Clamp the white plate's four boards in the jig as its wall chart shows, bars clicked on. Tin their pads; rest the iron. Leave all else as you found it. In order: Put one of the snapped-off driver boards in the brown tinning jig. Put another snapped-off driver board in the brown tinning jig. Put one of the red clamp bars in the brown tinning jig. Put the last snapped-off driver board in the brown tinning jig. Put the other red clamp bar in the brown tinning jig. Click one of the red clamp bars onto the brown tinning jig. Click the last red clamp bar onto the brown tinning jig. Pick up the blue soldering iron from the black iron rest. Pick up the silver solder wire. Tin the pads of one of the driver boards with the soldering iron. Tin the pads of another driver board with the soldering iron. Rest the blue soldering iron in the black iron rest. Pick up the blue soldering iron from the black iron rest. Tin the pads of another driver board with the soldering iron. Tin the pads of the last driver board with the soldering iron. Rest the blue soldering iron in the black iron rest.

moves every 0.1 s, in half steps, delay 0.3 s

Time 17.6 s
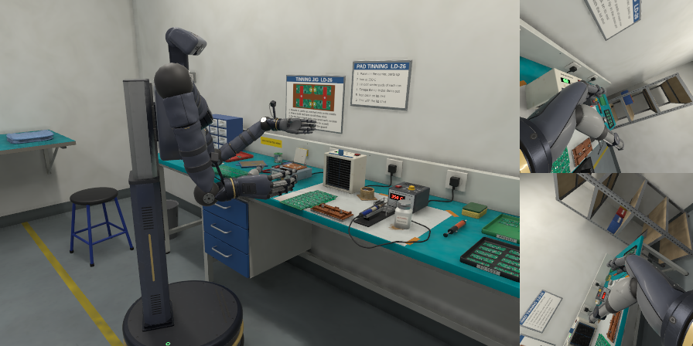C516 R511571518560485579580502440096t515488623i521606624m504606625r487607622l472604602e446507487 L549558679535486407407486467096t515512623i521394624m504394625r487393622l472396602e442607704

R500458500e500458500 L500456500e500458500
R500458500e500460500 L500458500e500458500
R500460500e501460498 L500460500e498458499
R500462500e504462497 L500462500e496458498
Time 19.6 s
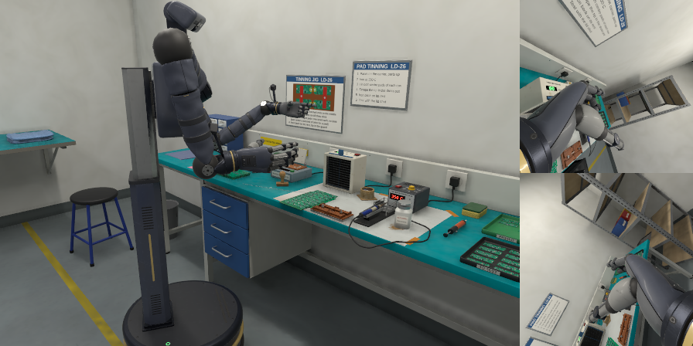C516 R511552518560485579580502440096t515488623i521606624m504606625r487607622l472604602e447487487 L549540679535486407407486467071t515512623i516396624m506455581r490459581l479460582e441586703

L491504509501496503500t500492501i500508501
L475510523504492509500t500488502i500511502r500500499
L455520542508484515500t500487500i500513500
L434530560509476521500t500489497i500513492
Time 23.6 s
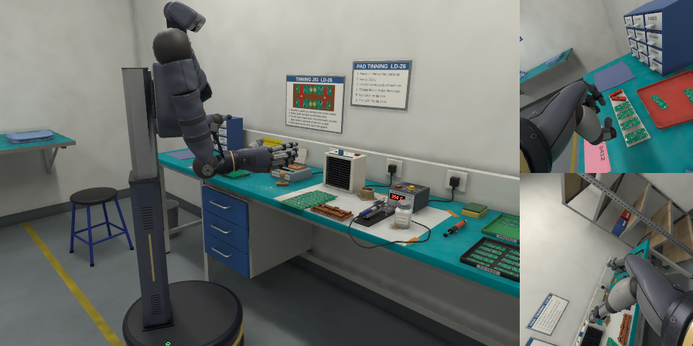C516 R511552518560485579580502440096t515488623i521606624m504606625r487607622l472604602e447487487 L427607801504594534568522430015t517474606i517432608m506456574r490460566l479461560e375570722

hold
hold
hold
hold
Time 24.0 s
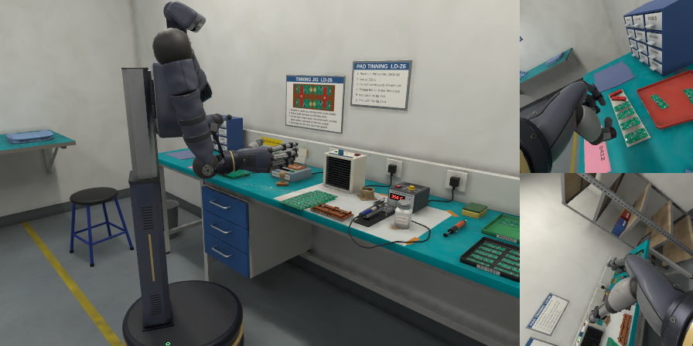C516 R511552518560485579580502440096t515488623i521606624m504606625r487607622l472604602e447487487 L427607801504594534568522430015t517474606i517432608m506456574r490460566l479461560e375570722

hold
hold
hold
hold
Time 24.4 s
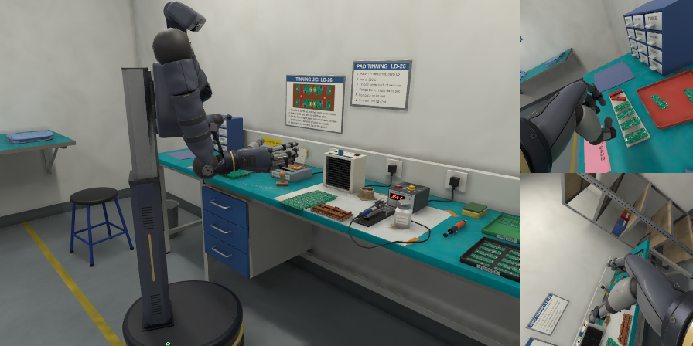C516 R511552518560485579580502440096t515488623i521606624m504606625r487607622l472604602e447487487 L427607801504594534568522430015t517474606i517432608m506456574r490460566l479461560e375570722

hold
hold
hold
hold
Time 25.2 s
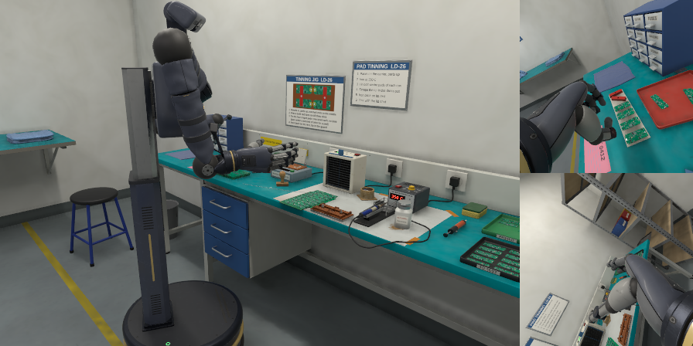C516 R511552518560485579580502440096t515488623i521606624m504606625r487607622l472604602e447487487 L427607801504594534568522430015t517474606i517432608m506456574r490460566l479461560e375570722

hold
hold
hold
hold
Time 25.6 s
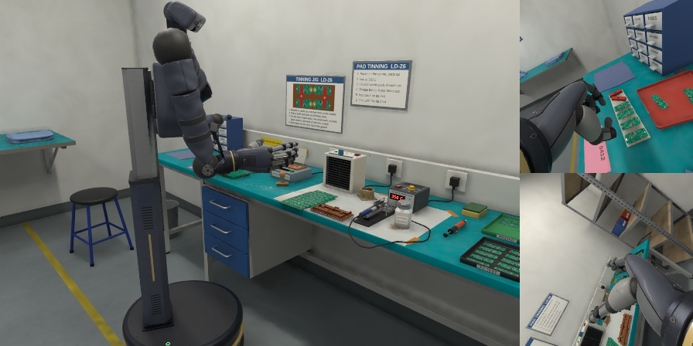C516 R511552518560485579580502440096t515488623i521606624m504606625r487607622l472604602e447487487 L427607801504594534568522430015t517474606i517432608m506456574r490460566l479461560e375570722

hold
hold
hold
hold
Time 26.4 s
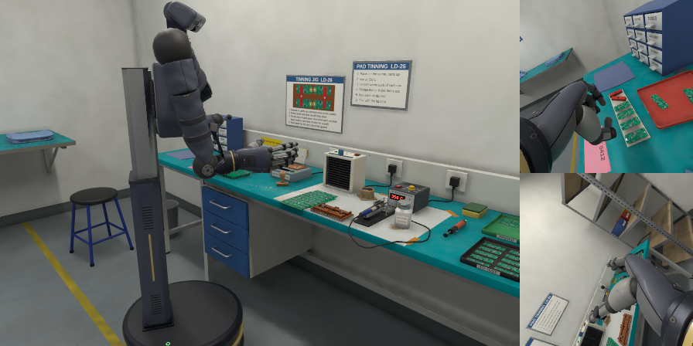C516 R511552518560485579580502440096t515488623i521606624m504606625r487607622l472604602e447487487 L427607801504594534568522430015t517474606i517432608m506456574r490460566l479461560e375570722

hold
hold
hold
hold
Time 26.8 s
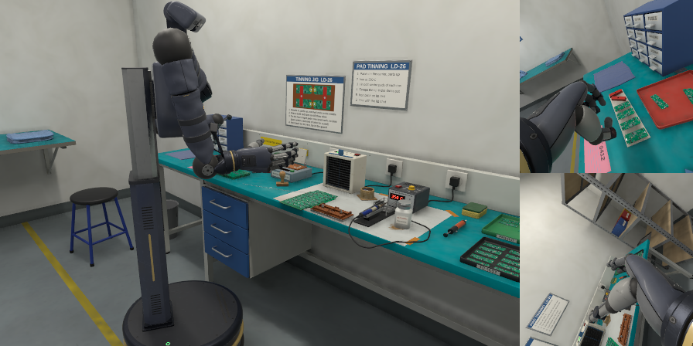C516 R511552518560485579580502440096t515488623i521606624m504606625r487607622l472604602e447487487 L427607801504594534568522430015t517474606i517432608m506456574r490460566l479461560e375570722

hold
hold
hold
hold
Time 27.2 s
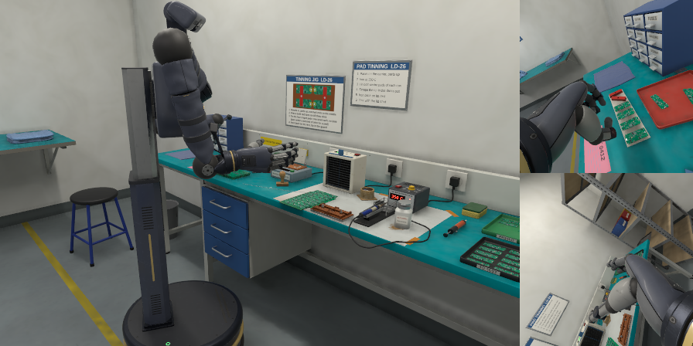C516 R511552518560485579580502440096t515488623i521606624m504606625r487607622l472604602e447487487 L427607801504594534568522430015t517474606i517432608m506456574r490460566l479461560e375570722

hold
hold
hold
hold
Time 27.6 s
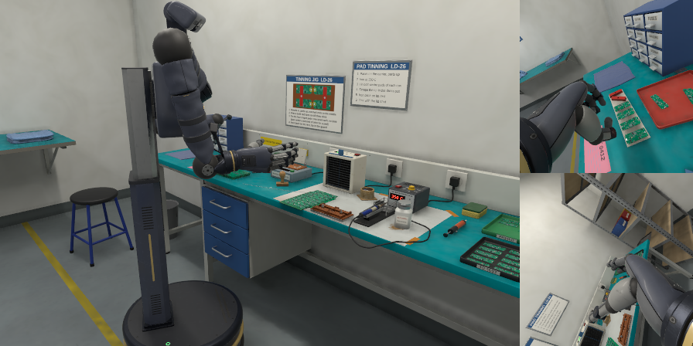C516 R511552518560485579580502440096t515488623i521606624m504606625r487607622l472604602e447487487 L427607801504594534568522430015t517474606i517432608m506456574r490460566l479461560e375570722

hold
hold
hold
hold
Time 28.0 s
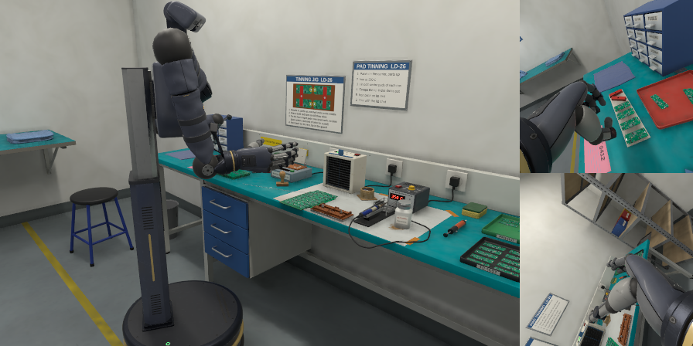C516 R511552518560485579580502440096t515488623i521606624m504606625r487607622l472604602e447487487 L427607801504594534568522430015t517474606i517432608m506456574r490460566l479461560e375570722

hold
hold
hold
hold
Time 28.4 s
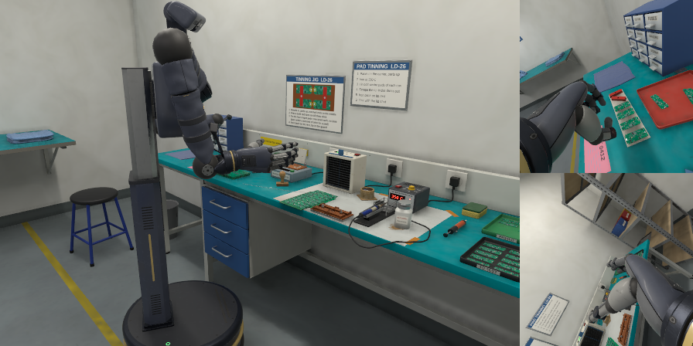C516 R511552518560485579580502440096t515488623i521606624m504606625r487607622l472604602e447487487 L427607801504594534568522430015t517474606i517432608m506456574r490460566l479461560e375570722

hold
hold
hold
hold
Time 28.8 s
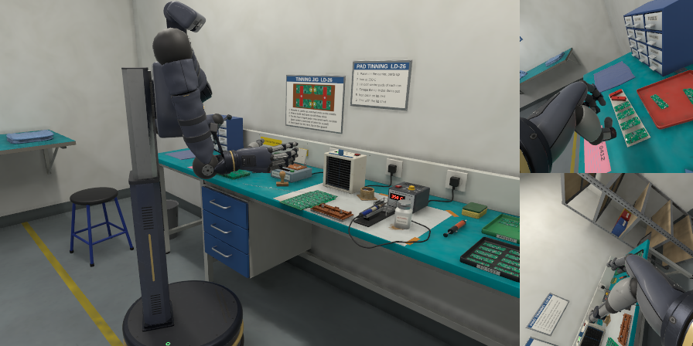C516 R511552518560485579580502440096t515488623i521606624m504606625r487607622l472604602e447487487 L427607801504594534568522430015t517474606i517432608m506456574r490460566l479461560e375570722

hold
hold
hold
hold
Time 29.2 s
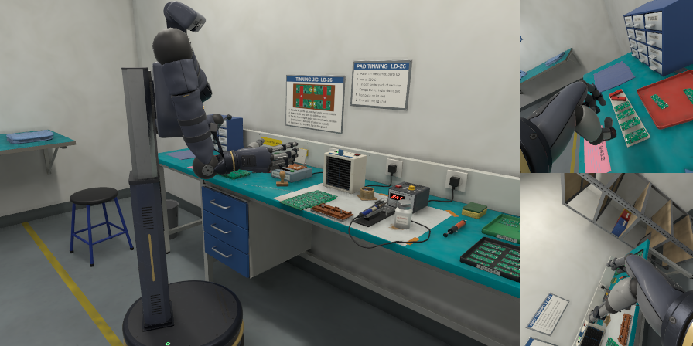C516 R511552518560485579580502440096t515488623i521606624m504606625r487607622l472604602e447487487 L427607801504594534568522430015t517474606i517432608m506456574r490460566l479461560e375570722

hold
L506518501493498501500
L512540502486498502500
L520560506478498504500e538506518
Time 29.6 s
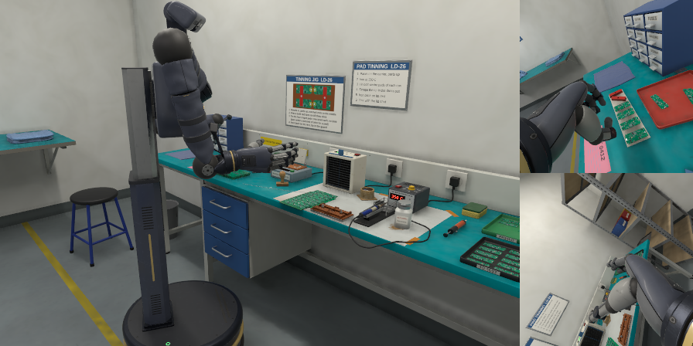C516 R511552518560485579580502440096t515488623i521606624m504606625r487607622l472604602e447487487 L427607801504594534568522430015t517474606i517432608m506456574r490460566l479461560e375570722

L523572508472496506500e549508523
L524576506472496506500e559510522
L522574505473496504500e559512517
L518558505478498502500
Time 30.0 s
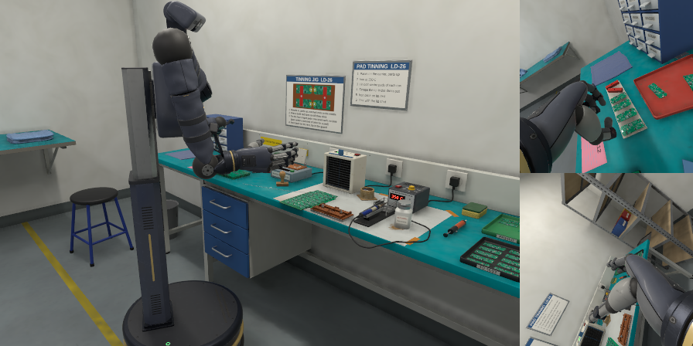C516 R511552518560485579580502440096t515488623i521606624m504606625r487607622l472604602e447487487 L430617801501598522569515429015t517474606i517432608m506456574r490460566l479461560e380571724

L512540502486500502500
R498500499 L506520501493500501500
hold
hold
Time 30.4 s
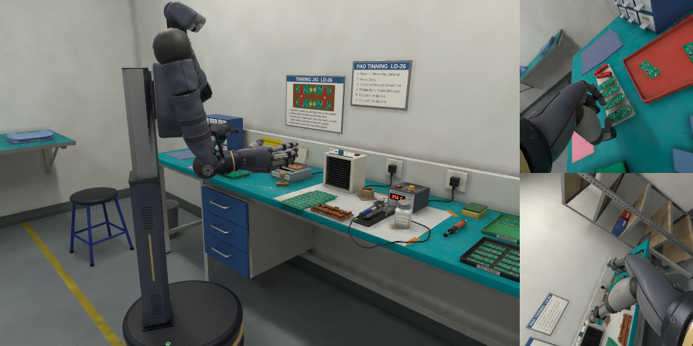C516 R512552518560485579580502440096t515488623i521606624m504606625r487607622l472604602e447487487 L434631802498600504570504429015t517474606i517432608m506456574r490460566l479461560e391573728

hold
L500514500
L501530503
L501534503502498501500
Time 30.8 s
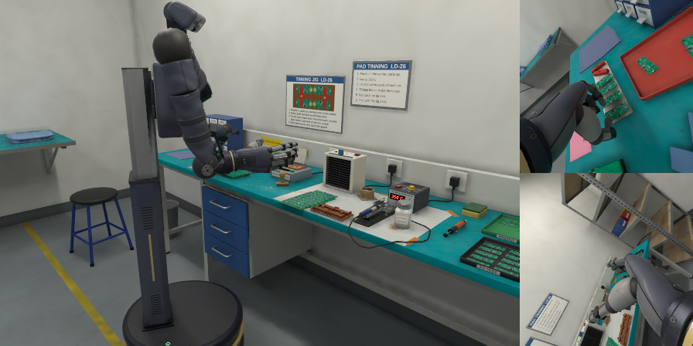C516 R511552518560485579580502440096t515488623i521606624m504606625r487607622l472604602e447487487 L435633801498600502570503429015t517474606i517432608m506456574r490460566l479461560e394574728

L501526503
L500520500500500500500
L500516500
hold
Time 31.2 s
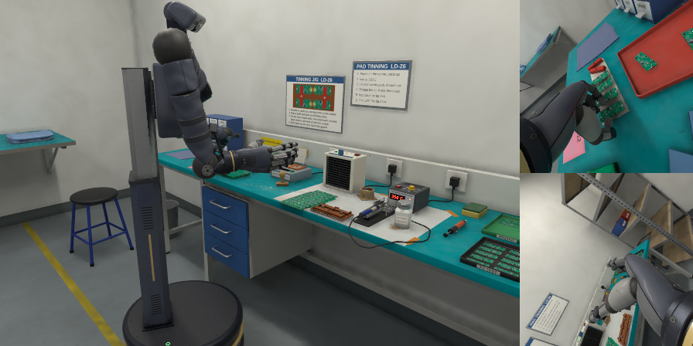C516 R511552518560485579580502440096t515488623i521606624m504606625r487607622l472604602e447487487 L435638802497600503571504429015t517474606i517432608m506456574r490460566l479461560e396575727

L500502500
Lt500496500i500504500
Lt500495500i500505500
hold
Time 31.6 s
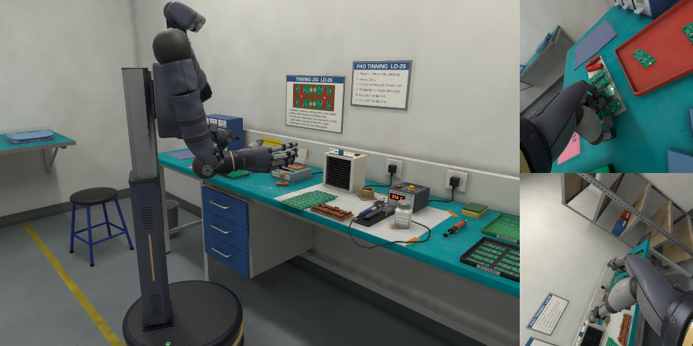C516 R511552518560485579580502440096t515488623i521606624m504606625r487607622l472604602e447487487 L435641802498600503571504429015t517474606i517432608m506456574r490460566l479461560e397576727

Lt500501500i500501500
Lt500500499i500502499m500500499r500500499l500500499
Lt501498498i501504498m500500497r500500497l500500497
hold
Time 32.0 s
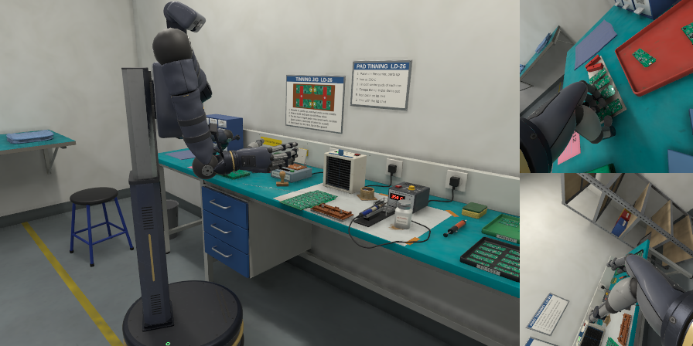C516 R511552518560485579580502440096t515488623i521606624m504606625r487607622l472604602e447487487 L435641802498600503571504429010t517471607i517435608m506456574r490460566l479461560e397576727

Lt500497499m500500497r500500497l501500497
Li500504499m500500497r500500497
Lm500500497l501499498
Lm500500497r500499498l500499498
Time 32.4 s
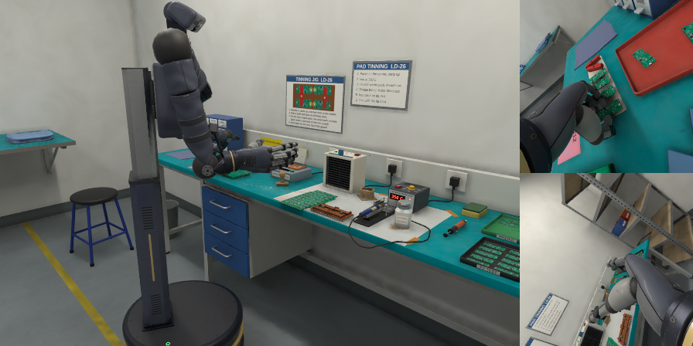C516 R511552518560485579580502440096t515488623i521606624m504606625r487607622l472604602e447487487 L435641802498600503571504429009t518471605i518436607m506456572r490460563l478461557e397576727

hold
L500498500
L500488500
L505476498503500499500
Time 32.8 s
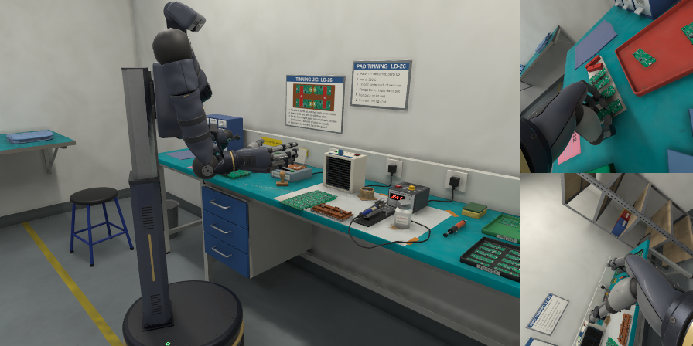C516 R511552518560485579580502440096t515488623i521606624m504606625r487607622l472604602e447487487 L435641802498600503571504429009t518470606i518436607m506456568r490460560l479460554e397576727

L513468493505502498500
L522454484511506497500
L536434474517508493500e470496493
L549422458525512491500e465498489
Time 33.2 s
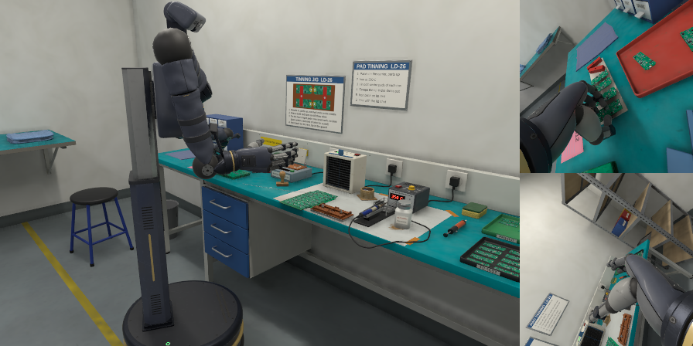C516 R511552518560485579580502440096t515488623i521606624m504606625r487607622l472604602e447487487 L436638802498600504570504429009t518470606i518436608m506456567r490459560l479460554e396575727

L559418443532514487500e467504481
L563426427535516485500e469510473
L563436414539518482500e472514467
L564446405540520480500e477518466
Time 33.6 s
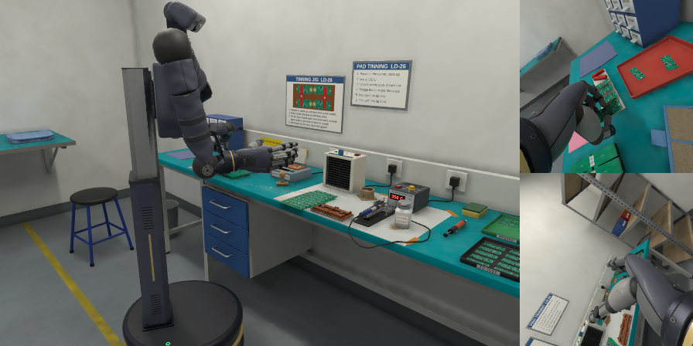C516 R511552518560485579580502440096t515488623i521606624m504606625r487607622l472604602e447487487 L444623795504598519565512425009t518470606i518436608m506456567r490459560l479460554e391575725

L564452403540520480500e487518468
L566458404535522480500e497518471
L567464402530524482500e504520475
L568472400522526484500e512520477
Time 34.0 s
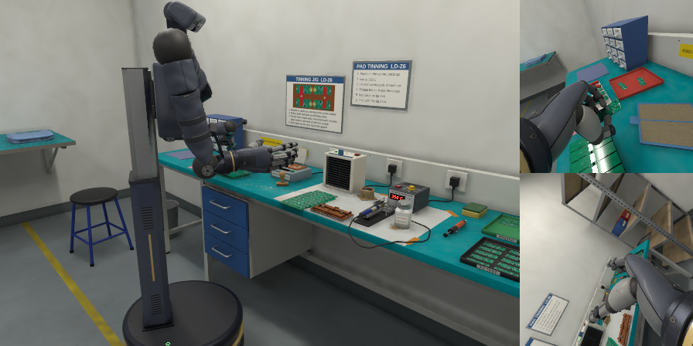C516 R511552518560485579580502440096t515488623i521606624m504606625r487607622l472604602e447487487 L458609778521588544557525422009t518470606i518436608m506456567r490459560l479460554e385577719

L571480399515528485500e518520478
L568484405512528486500e522520480
L563488414508526489500e523520483
L551492429505520491500e521514486
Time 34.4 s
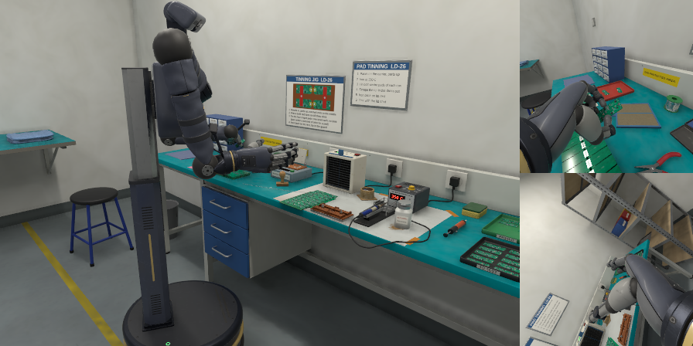C516 R511552518560485579580502440096t515488623i521606624m504606625r487607622l472604602e447487487 L473601757539574554547534419009t518470606i518436608m506456567r490459560l479460554e385582714

L535496451501514494500e515510490
L521498473502510496500
hold
L501500498
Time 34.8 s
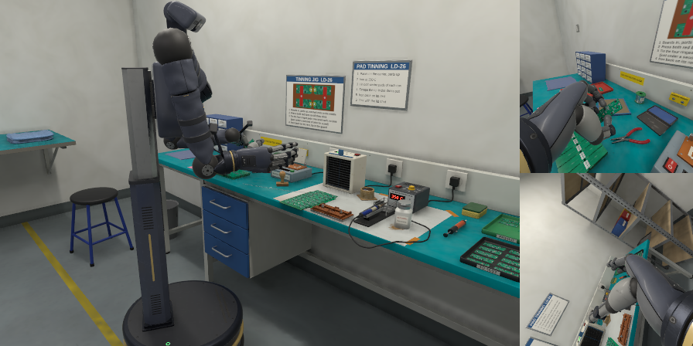C516 R511552518560485579580502440096t515488623i521606624m504606625r487607622l472604602e447487487 L486599740553568551536536414009t518470606i518436608m506456567r490459560l479460554e391586710

hold
hold
hold
hold
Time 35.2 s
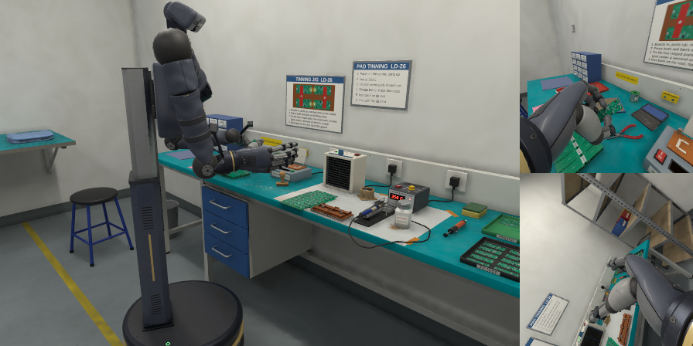C516 R511552518560485579580502440096t515488623i521606624m504606625r487607622l472604602e447487487 L488599737556567549534536413009t517470606i518436608m506456567r490459560l479460554e392586709

hold
B500500498
B501500490
B503500476
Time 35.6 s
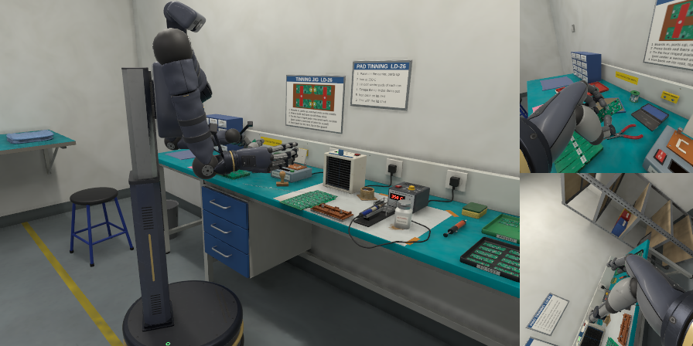C516 R511552518560485579580502440096t515488623i521606624m504606625r487607622l472604602e447487487 L488599738556567549534536413009t517470606i518436608m506456567r490459560l479460554e392586709

L503500499 B506500461
R499500497 B507500448
L504500497 B508500438
B509499430
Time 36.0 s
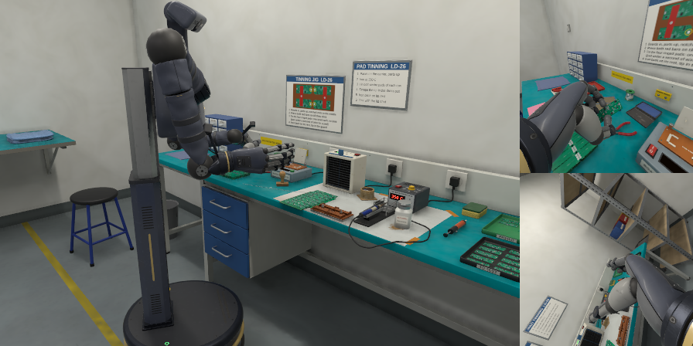C516 R508552514563485576577502436096t515488623i521606624m504606625r487607622l472604602e443487486 L494599734558567547530536411009t517470606i518436608m506456567r490459560l479460554e395586710

B511499426
R498500499 B511499426
B510499430
B508499436
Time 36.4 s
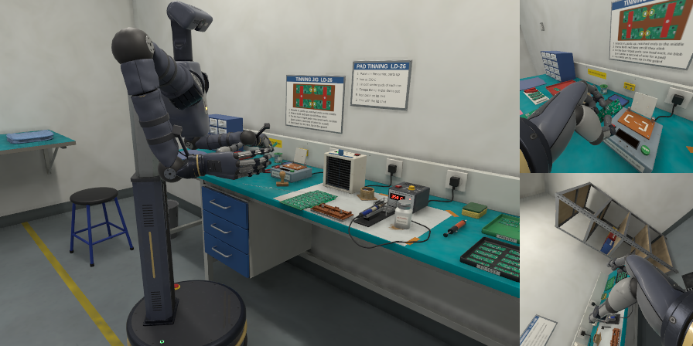C516 R490552498577485563564502423096t515488623i521606624m504606625r487607622l472604602e424487483 L519599717566567535512536408009t517470606i518436608m506456567r490459560l479460554e416586712

B507500445
R499500502 B506500456
L499500502 B504500470
R504500502 B502500485
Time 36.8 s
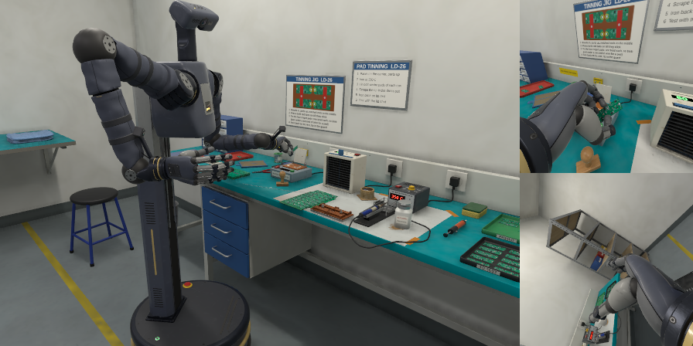C516 R470552485588485546547502412096t515488623i521606624m504606625r487607622l472604602e400487484 L542599694571567521494536407009t517470606i518436608m506456567r490459560l479460554e440587709

R504498502 L498500504
hold
hold
R500500500
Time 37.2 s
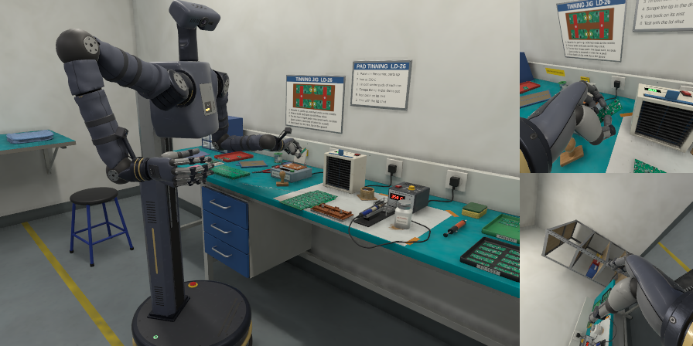C516 R461552481591485539540502408096t515488623i521606624m504606625r487607622l472604602e390487486 L549599684573567516487536408009t517470606i518436608m506456567r490459560l479460554e451586706

hold
hold
hold
hold
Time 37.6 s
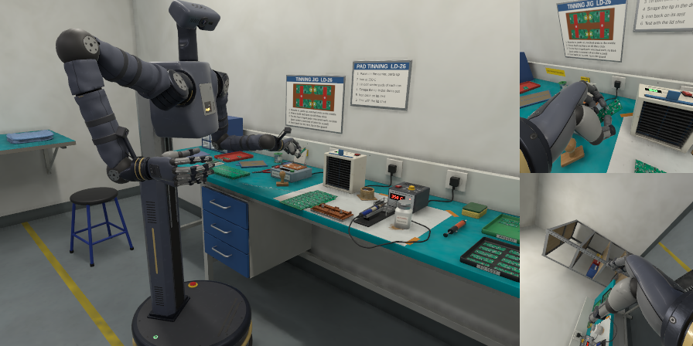C516 R462552482591485539540502408096t515488623i521606624m504606625r487607622l472604602e390487486 L548599684573567516487536408009t517470606i518436608m506456567r490459560l479460554e451586707

L508502480499506502500
L517504455497512505500
L526506428496518507500
L533510407496522512500e545518458
